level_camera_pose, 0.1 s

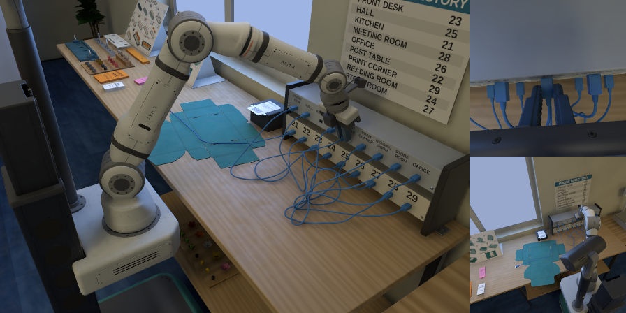R 325 576 1001, 35 91 23, 53 0 -85, 14. Base. Camera 745, 0 55 84, 100 0 0
R581644500535591523553500415014 B500500500

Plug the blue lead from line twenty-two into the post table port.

R581644500535591522553500415025
